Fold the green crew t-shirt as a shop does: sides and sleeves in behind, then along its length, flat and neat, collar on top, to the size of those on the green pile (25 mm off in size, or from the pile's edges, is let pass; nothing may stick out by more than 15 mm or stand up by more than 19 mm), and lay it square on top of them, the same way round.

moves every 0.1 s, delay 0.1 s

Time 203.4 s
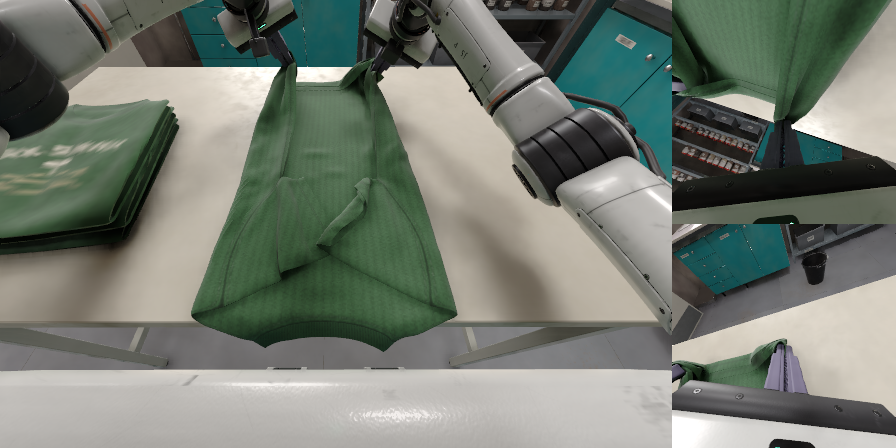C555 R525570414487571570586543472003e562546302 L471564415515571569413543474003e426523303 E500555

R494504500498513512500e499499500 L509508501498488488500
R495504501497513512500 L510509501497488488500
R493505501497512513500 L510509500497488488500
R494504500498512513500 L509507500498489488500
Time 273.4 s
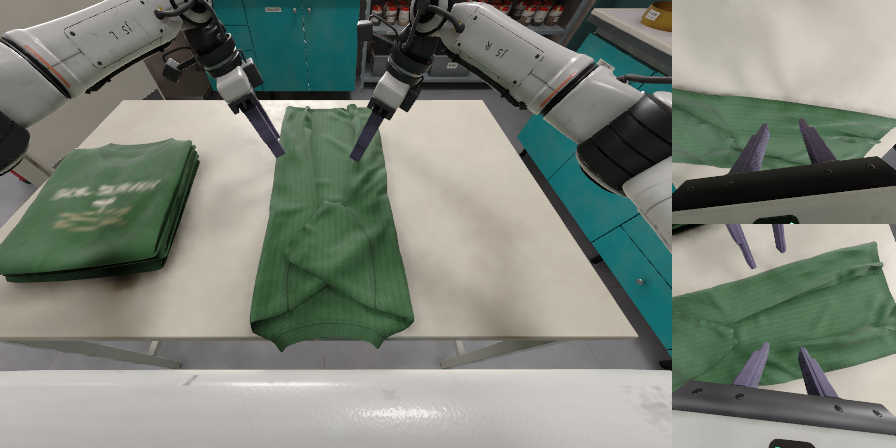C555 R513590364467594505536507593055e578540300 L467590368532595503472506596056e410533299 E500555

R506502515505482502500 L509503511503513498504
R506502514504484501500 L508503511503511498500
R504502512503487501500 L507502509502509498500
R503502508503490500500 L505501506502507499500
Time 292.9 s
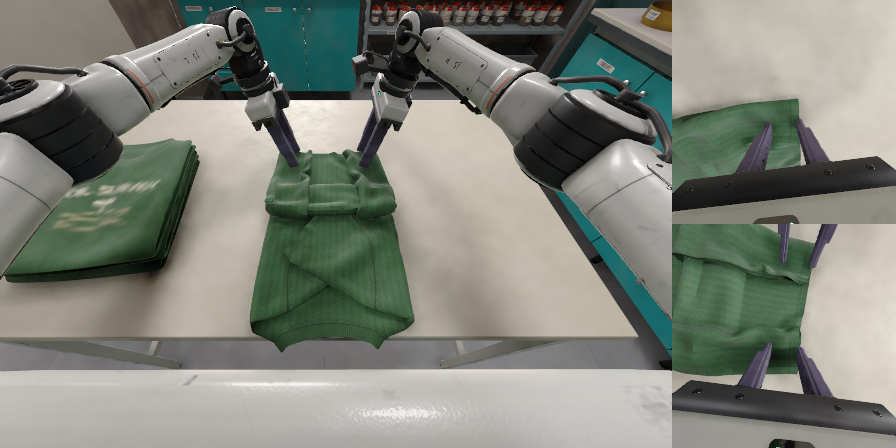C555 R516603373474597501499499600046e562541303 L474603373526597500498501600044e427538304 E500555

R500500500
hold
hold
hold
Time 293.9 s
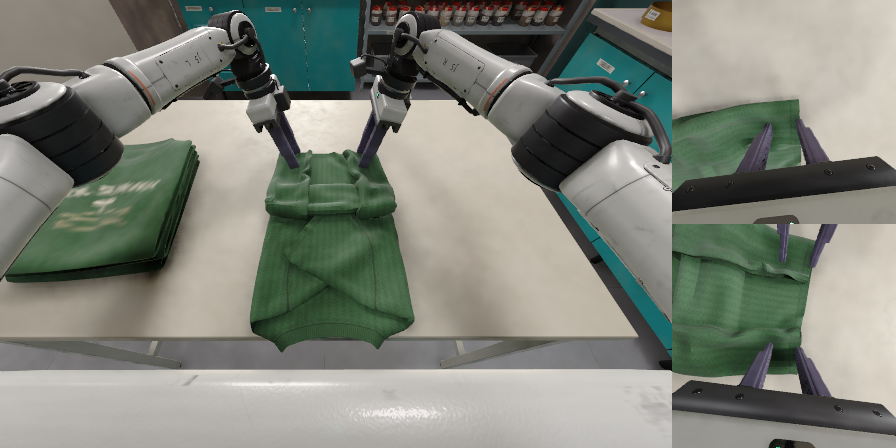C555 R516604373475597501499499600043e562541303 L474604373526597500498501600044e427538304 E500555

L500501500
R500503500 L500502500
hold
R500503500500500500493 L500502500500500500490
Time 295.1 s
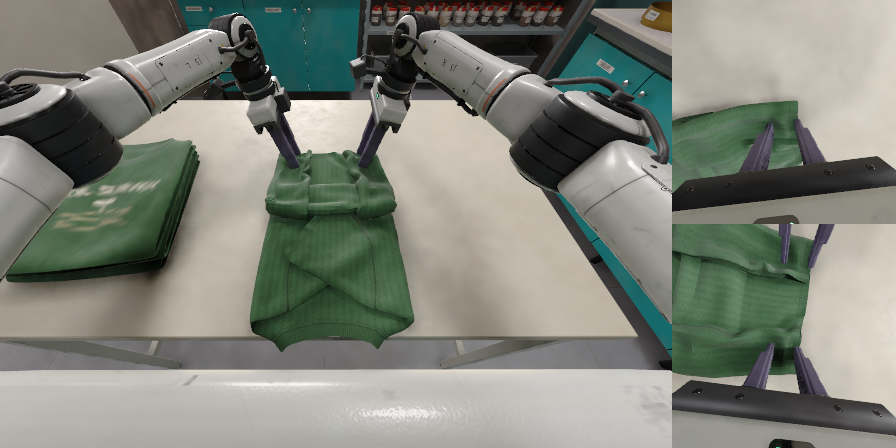C555 R516604373475597501499499600037e561541303 L474605373526597500498501600029e427539304 E500555

L500502500
R500504500 L500502500500500501503
L500503500
R500504500500500500494 L499503500500500500492
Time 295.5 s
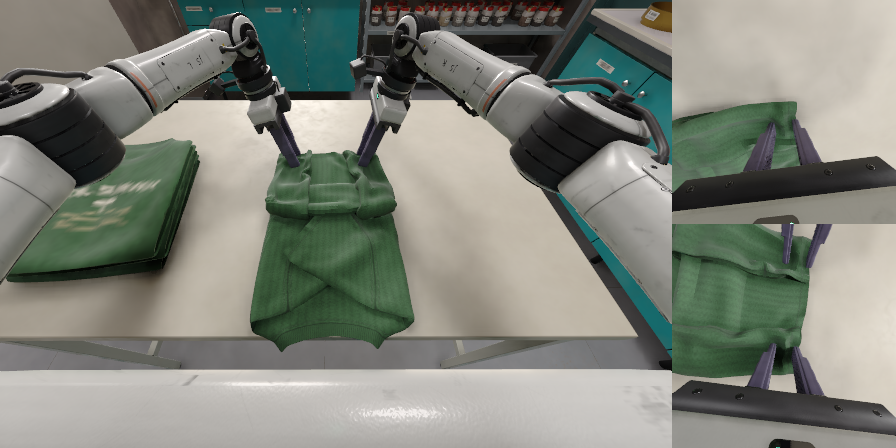C555 R516604373474597501499499600031e561541303 L474605373525597500498500600031e428538304 E500555

hold
hold
hold
L500504500
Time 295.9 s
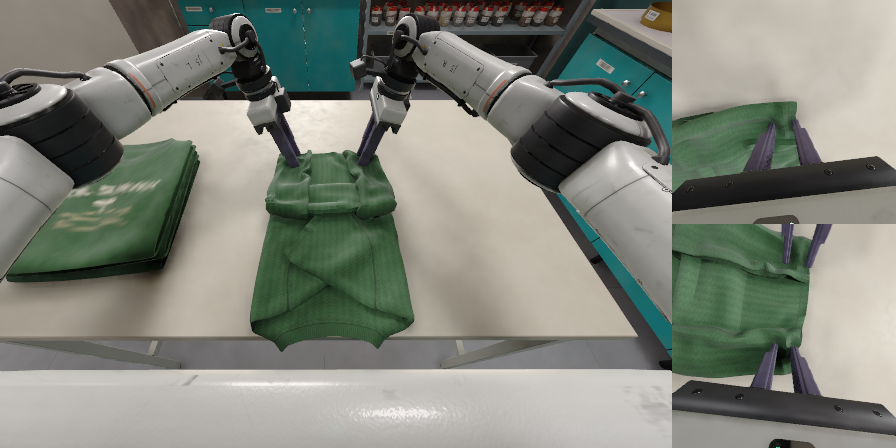C555 R516604373474597501499499600025e562541303 L474605373526597500498500600024e427539304 E500555

hold
R500504500499500500493 L500503500499500500494
hold
R500504500500500500500 L500504500
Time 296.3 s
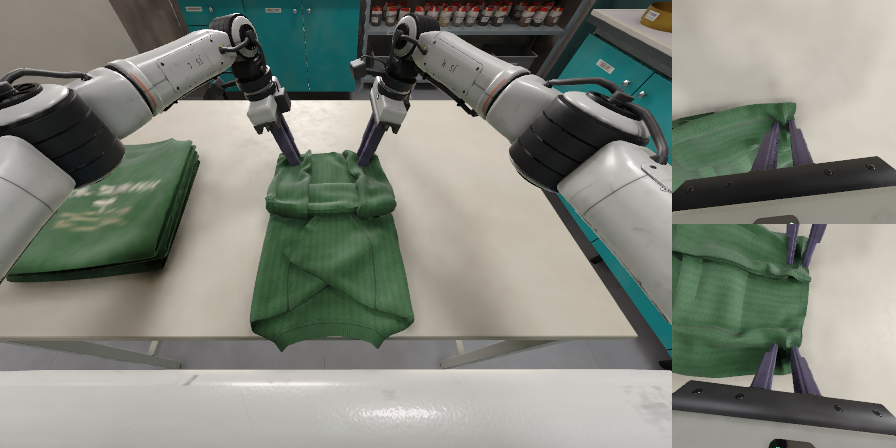C555 R516604373474597500499499600025e561541303 L474605373526597500498501600018e427539304 E500555

R500504500500500500504
L500503500
hold
R501503500500500500493 L500503500500500500494
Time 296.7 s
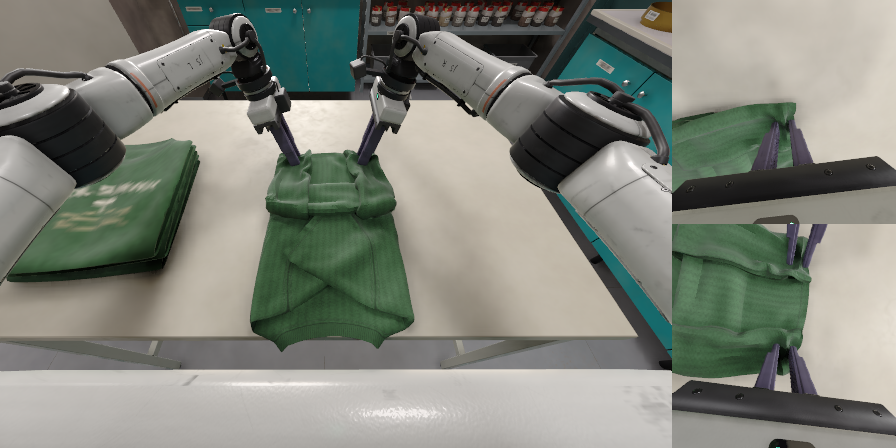C555 R516604373474597501499499600019e561541303 L474605373526597500498501600018e428539304 E500555

hold
hold
R500504500
hold
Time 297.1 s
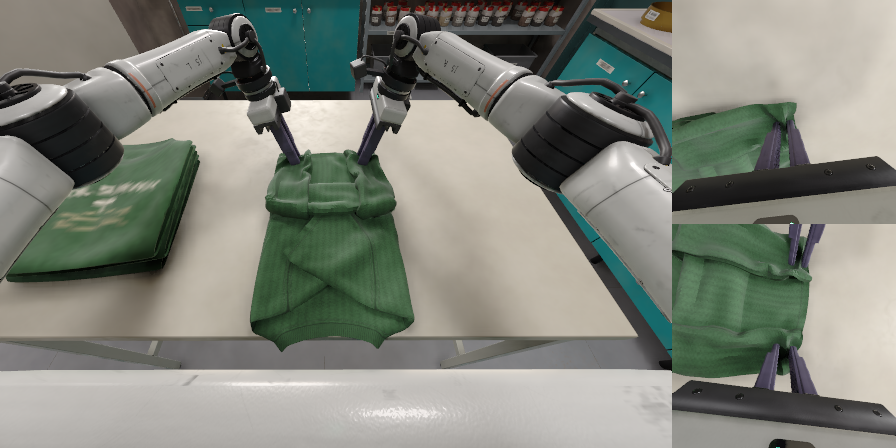C555 R516604373474597501498499600013e562541303 L474605373526597500498500600013e427539304 E500555

hold
R501504500499500500494 L500504500499500500494
R501504500499500500494 L500503500499500500494
R500504500
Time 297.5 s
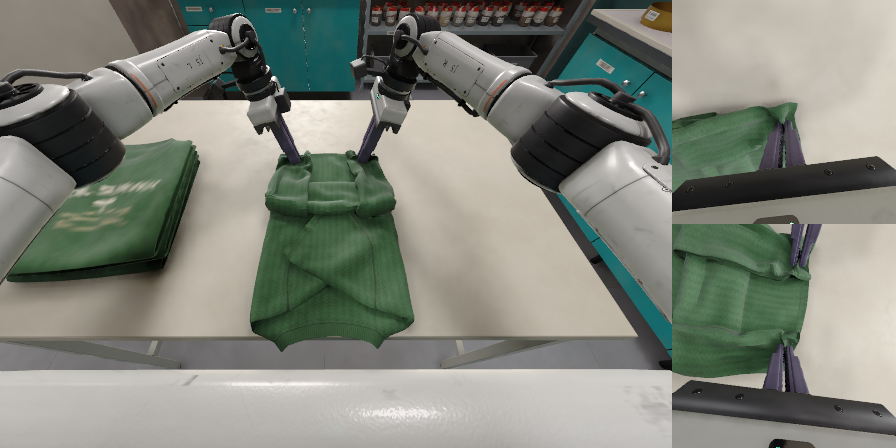C555 R516604373474597501498499600005e562541303 L474605373526597500498501600005e428539304 E500555

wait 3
R500503500 L500504500
hold
L499503500
hold
R500504500
hold
hold
R501503500
hold
hold
R500504500
hold
hold
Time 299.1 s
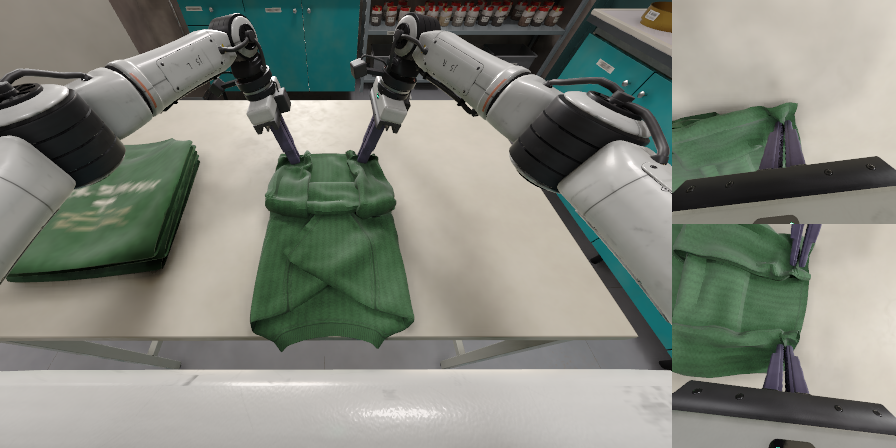C555 R516604373474597500498499600005e561541303 L474605373526597500498501600005e427539304 E500555

R500503500
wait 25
L500503500
hold
hold
hold
hold
hold
hold
hold
hold
R501500499 L500500500
R501497499 L500498499
R500495499 L500495499
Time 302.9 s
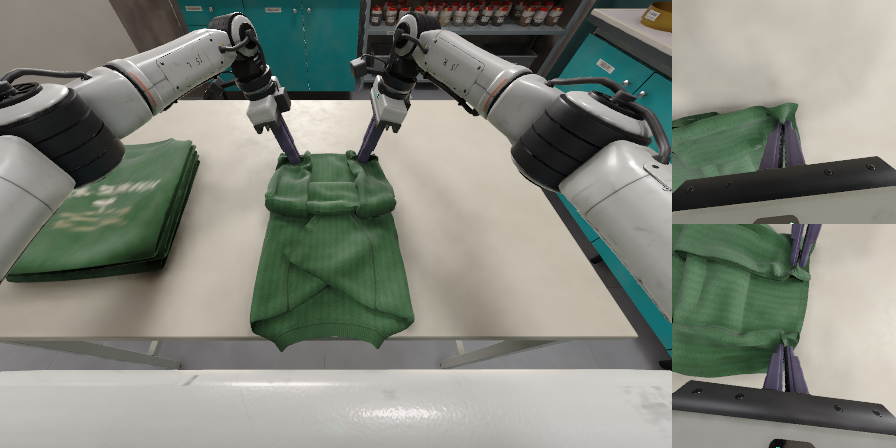C555 R516604373474597500498499600005e562541303 L474604372526597499498501600005e427538304 E500555

R500492499 L500492499
R501492499 L500492499
R501494499 L500494499
L500496500
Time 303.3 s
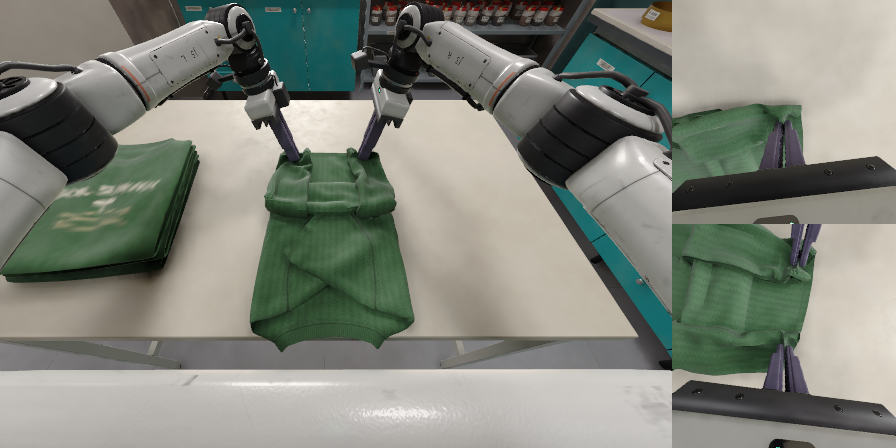C555 R517601372474597500499499600005e563539303 L474601372526597500498501600005e426537303 E500555

hold
R500500500
hold
L500501500
R499502501501500499500 L500502500500501501500
R499504501 L500504501
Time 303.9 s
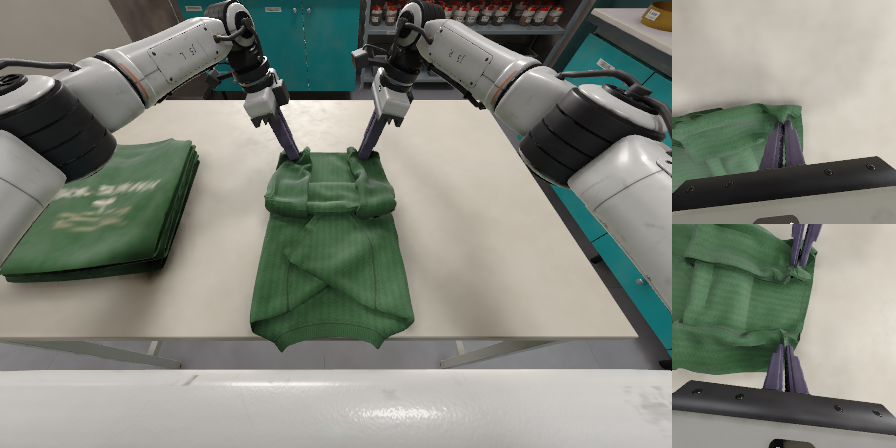C555 R517600372474597500499499600005e563539303 L474601372526597499498501600005e427537304 E500555

R500505501500500498500 L500505501500500501500
R500505502 L500505501500500502500
R499504502500500499500 L500504501
R500504501500500498506 L500504501501500501506
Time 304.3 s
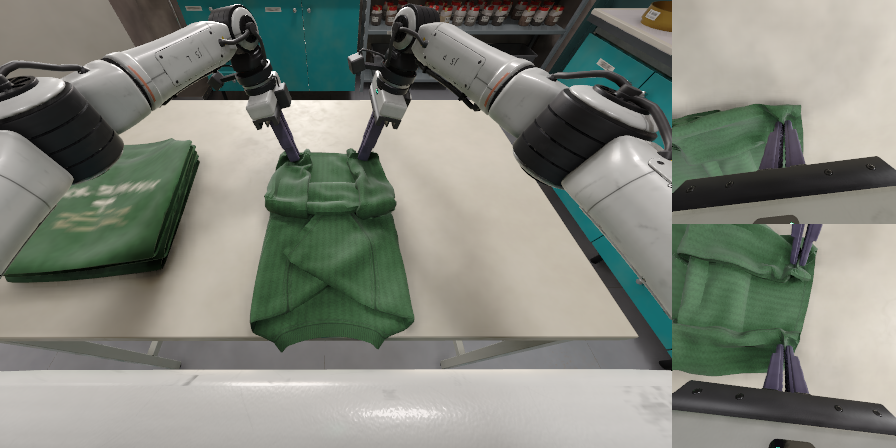C555 R516602373476597501498499600005e560539303 L474603372523597499499501600005e429537304 E500555

R500503501 L500503501
R500501501500500499517 L500501501500500501517
hold
R500501500500500500520 L500501500500500501522
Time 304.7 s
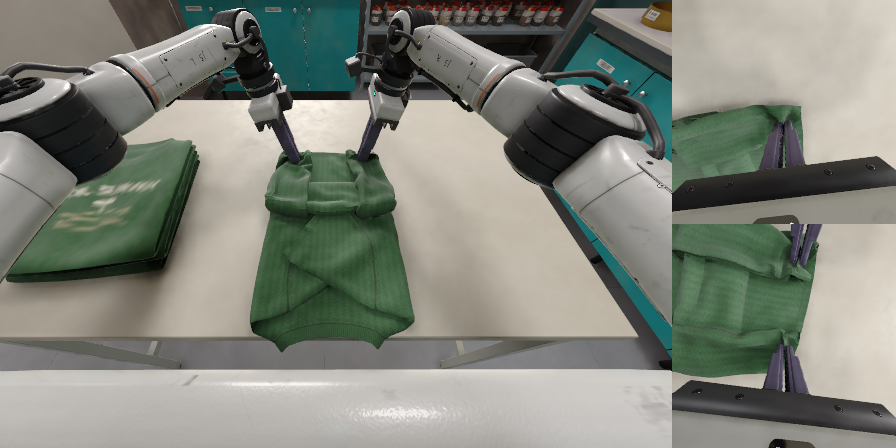C555 R516603373478598500498499600013e558539303 L474604373522597500499500600011e429537304 E500555

hold
R500500501500500499511 L500500501500500501511
hold
R500500500501500499507 L500500500500500501507
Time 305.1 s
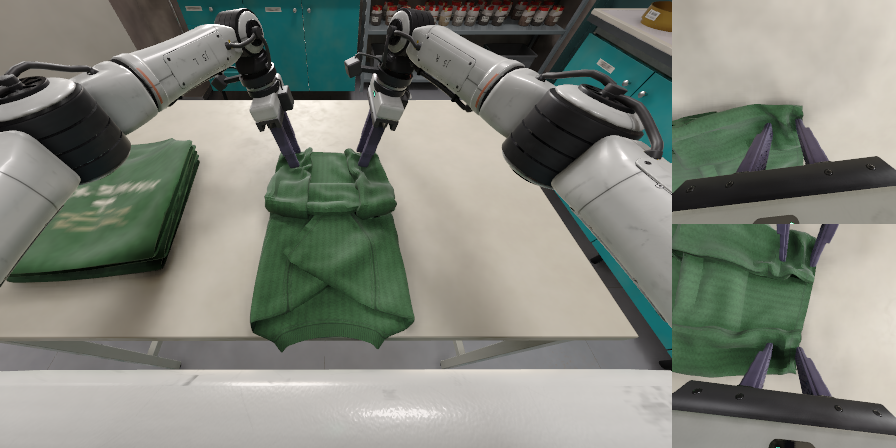C555 R516603373479598500498499600044e557539303 L474604373521598500499500600044e431537304 E500555

R501498498501500498500 L499498498
R501497496500500498508 L500496496500500502507
R500496496500500497500 L499496496500500503500
R501496496500500497507 L499496496500500503508
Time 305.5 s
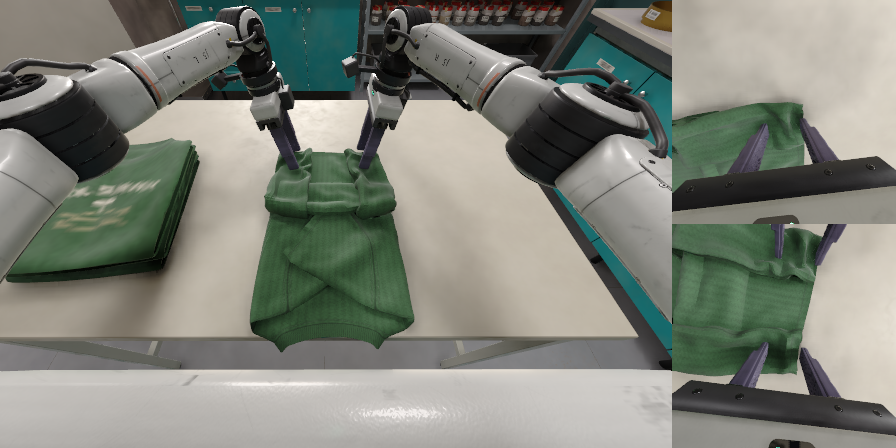C555 R517603372482598501498499600059e559539303 L474603372518598500499500600058e430536304 E500555

R501496496499500497500 L499496496500500503500
R502496496499500497500 L499496496500500503500
hold
R500499499
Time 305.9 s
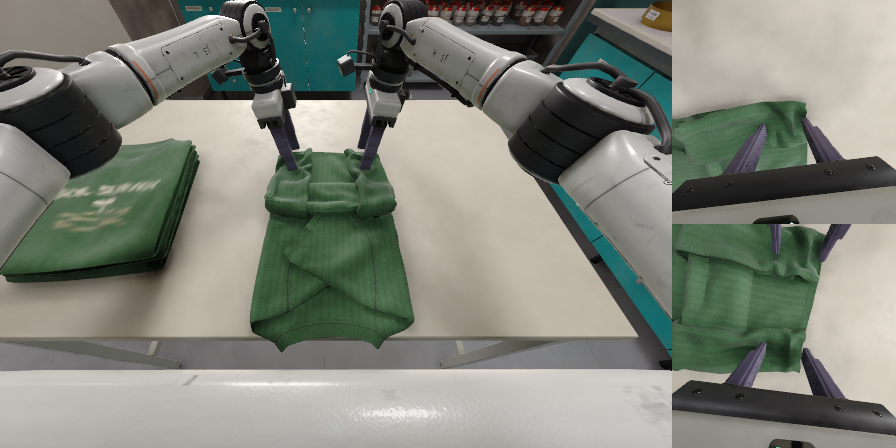C555 R517601371486599501498499600066e559538303 L473601370514599500499500600066e429535304 E500555

L500500500
hold
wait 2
R500502500 L501501500
R501504499 L501503499
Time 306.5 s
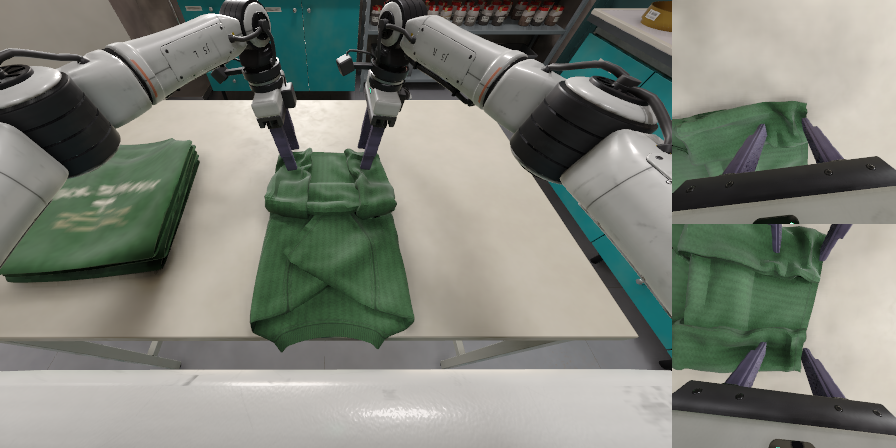C555 R517601371486599500498499600066e559538303 L473601370514599500499500600066e429535304 E500555

R501506499 L501505498
R501506499500500500497 L501505498500499501497
R501505499 L501505499
R501504499 L501504499
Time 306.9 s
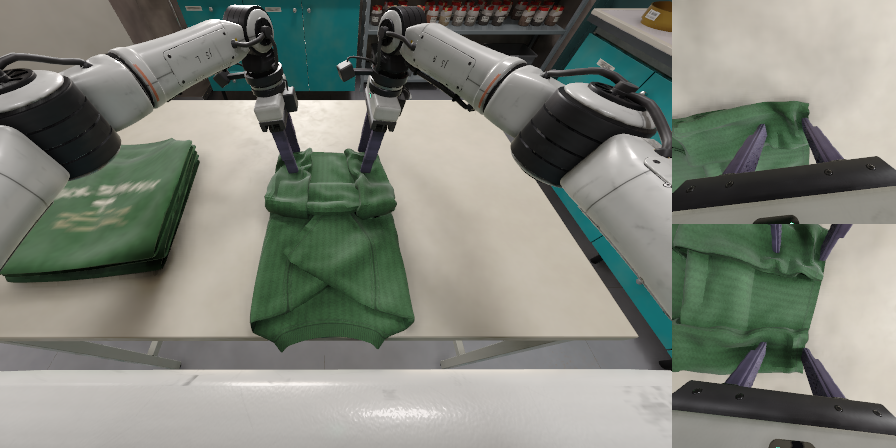C555 R517603370486599500498499600066e561539303 L474603370513599500498500600063e428536304 E500555

hold
hold
L500500500
hold
hold
R500500500
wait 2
R500501500 L500501500
R500502500500500501500 L500503500499501499500
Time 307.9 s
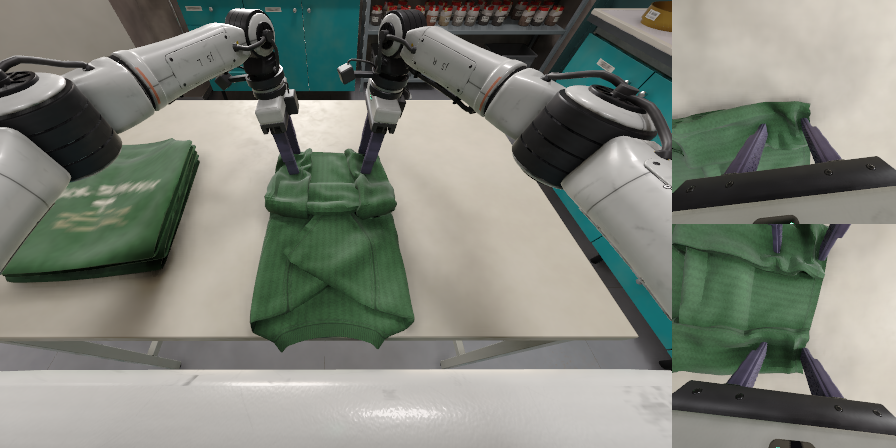C555 R518604370486599500498499600063e561539303 L474604369513599500498500600063e428536304 E500555

R500504500 L500504500
R501504500 L500504500
R500504500 L500504500
R500505500 L500504500
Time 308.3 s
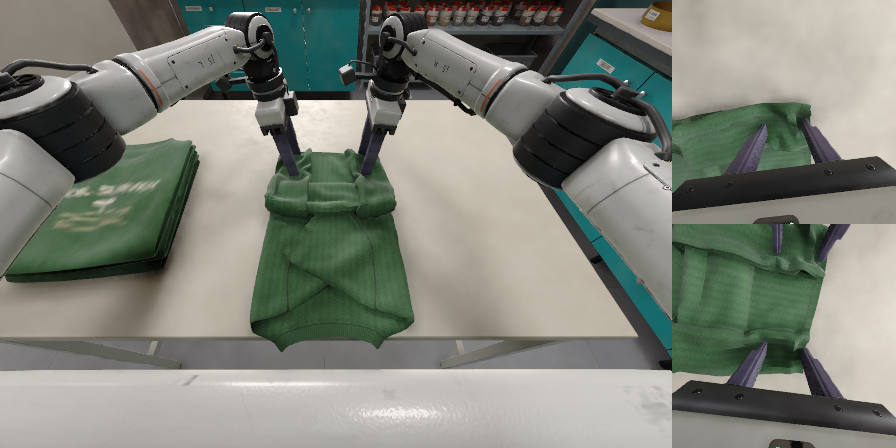C555 R518605370485599501498499600063e562540303 L474605369514599499499501600063e429537304 E500555

hold
hold
R500504500500500500496 L500504499500500500495
R500505499 L500504498
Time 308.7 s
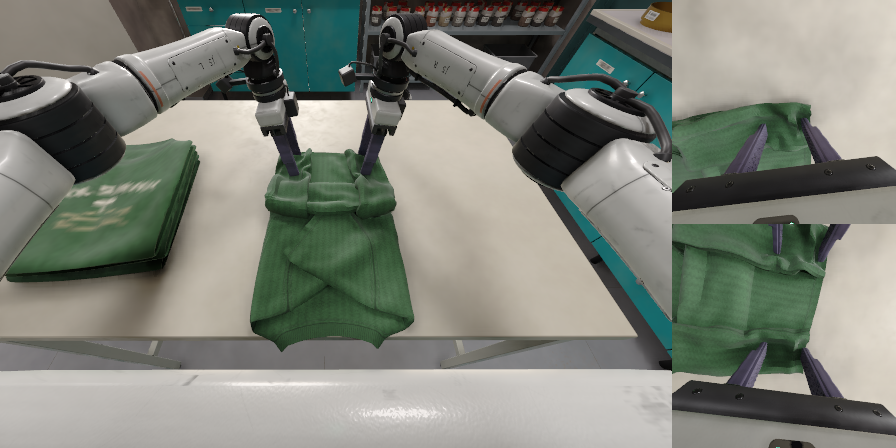C555 R517605370485599501498499600063e562540303 L474605370514599500499500600063e429537304 E500555

R500505498499500500490 L500504497499500500490
R500505497499500500490 L500505497
R501505497500500500497 L499505497499500500497
R501505497 L499504497
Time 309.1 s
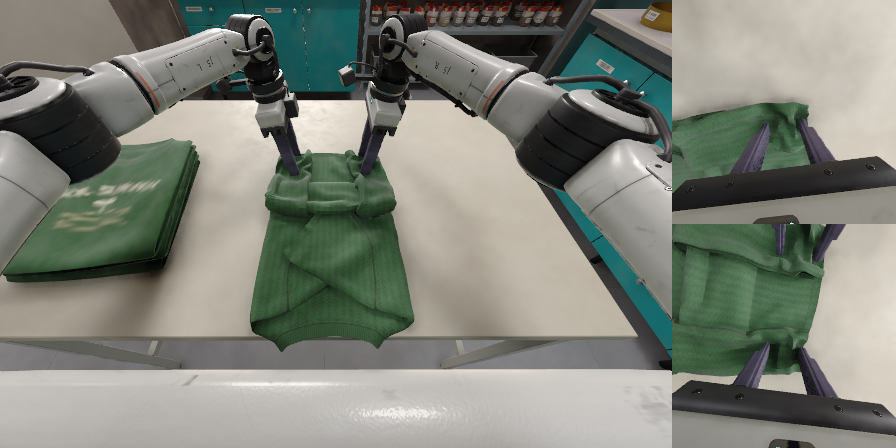C555 R517605369485599501498499600051e564541303 L474605369514599500499500600050e427537304 E500555

R501505497499500499496 L499505497499500500496
R500505497 L500505497
R500505497499500500496 L500505497499500500496
L499505496
